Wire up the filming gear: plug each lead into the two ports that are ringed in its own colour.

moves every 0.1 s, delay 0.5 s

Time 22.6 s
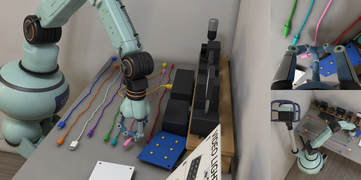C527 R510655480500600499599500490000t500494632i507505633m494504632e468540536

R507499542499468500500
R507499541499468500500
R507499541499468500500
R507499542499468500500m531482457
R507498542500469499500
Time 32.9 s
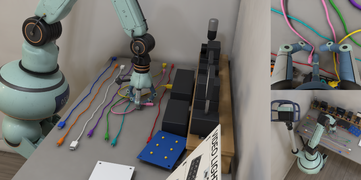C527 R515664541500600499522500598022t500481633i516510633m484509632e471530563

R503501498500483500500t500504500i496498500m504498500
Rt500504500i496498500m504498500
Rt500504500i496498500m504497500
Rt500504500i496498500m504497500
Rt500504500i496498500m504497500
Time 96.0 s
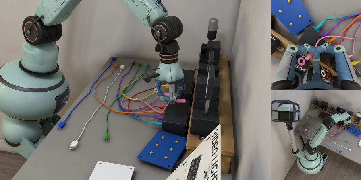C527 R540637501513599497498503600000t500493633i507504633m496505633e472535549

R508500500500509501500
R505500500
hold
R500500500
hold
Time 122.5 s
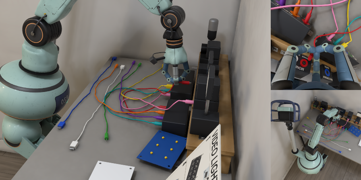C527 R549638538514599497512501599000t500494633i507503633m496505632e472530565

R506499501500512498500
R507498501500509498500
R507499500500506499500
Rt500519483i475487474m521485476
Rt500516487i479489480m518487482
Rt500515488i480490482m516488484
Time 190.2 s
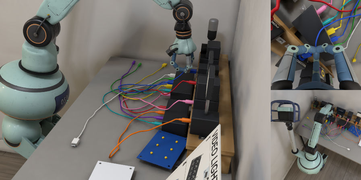C527 R560637564513599504474500596000t500494633i506504634m494505634e478533573

hold
R504499499
R500499500t500526471i467480451m533478452
R499499501t500519480i473484466m527482467
R499499501t500502493i492495487m508493488
R497499501t500488500i508504497m492503498
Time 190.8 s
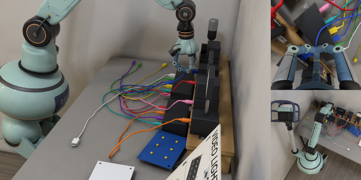C527 R562637564512599504473500596000t500495633i506504634m494506634e479535573

R495499501t500487500i511506498m489505499
R496499500t500487501i512507501m487506501
Rt500495500i506504502m493503501
Ri501501501m498501501
R500500500t500501500
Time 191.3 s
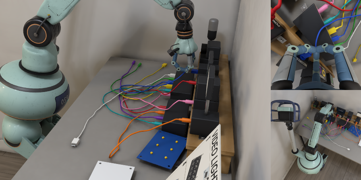C527 R561637564513599504473500596000t500492632i507504633m493505633e477533573

R499498500t500501500m501500500
R496491501
R492483500500501500500
R483481495500504501500
R474483488500509501500
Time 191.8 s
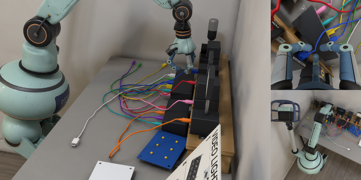C527 R559636565513599503473500596024t500480633i517510633m483510633e477532573

R465491476500516501500
R459499466500522502500
R458504461500525503500
R458506460500526502500
R457507459500526502500
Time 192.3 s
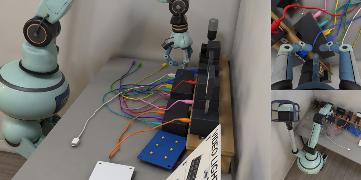C527 R552629562513599503480500598023t500481633i516510633m483510633e469526573

R457507459500526503500
R457507459500526503500
R457507459500526503500
R457507459500526503500
R458507459500525502500
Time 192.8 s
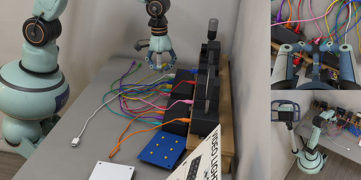C527 R529631542510599498525499597023t500481633i516510633m483510633e457519570

R457508459501526502500
R457508458501526502500
R457507458501526502500
R457507459501526502500
R457508459501526502500
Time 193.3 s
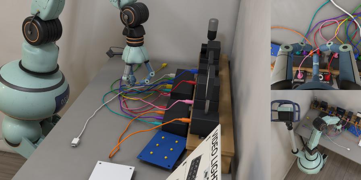C527 R505634521505600496568500574023t500481633i516510633m483510633e450517566

R458507459501525501500
R460507461501524501500
R463506465501522501500
R473505474501516501500
R483503483500510501500
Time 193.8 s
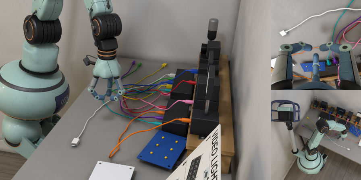C527 R481638499501600498594500533023t500481633i516510633m483510633e448519556

R492501492499505501500
hold
R500500500500500500500
hold
hold
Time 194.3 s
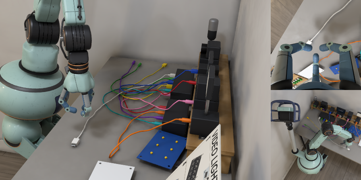C527 R465641484500600500600500499023t500481633i516510633m483510633e446522546

R501509501
R502520501
R503531501
R503539501
R502539501
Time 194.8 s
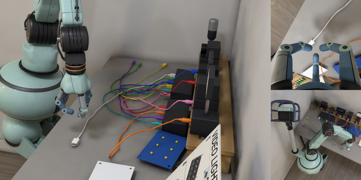C527 R464641483500600500600500498023t500481633i516510633m483510633e446522546

R502533501t500505500i496497500m504497500
R501522501
R500513501i496497500m504497500
Rt500504500i495498500m504498500
R500502500t500504500i495498500m505498500
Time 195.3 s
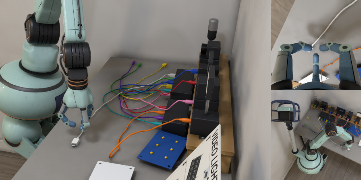C527 R465657483499600500600501498023t500481633i516510633m483510633e450529537

Rt500504500i495498500m505498500
Rt500505500i495497500m504498500
Rt500505500m504497500
Rt500505500i495497500m505497500
Rt500501499i499499499
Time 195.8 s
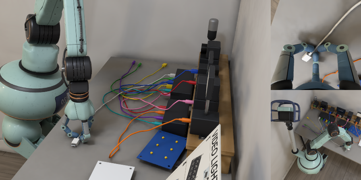C527 R465664484500600500600500498009t500488633i510506633m489506633e452532533

Rt500503498i497498498m502498498
Rt500514489i483490484m517490484
Rt500524479i472484468m527484468
Rt500529470i467481453m532481453
Rt500526473i468482455m530482457
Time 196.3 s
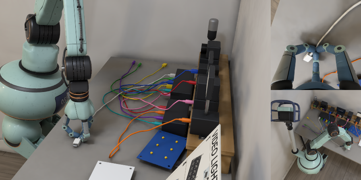C527 R465664484500600500600500498003t500490634i508505635m492505635e452532533

Ri469482456m529482458
hold
hold
R500489500
R502478502500498500500
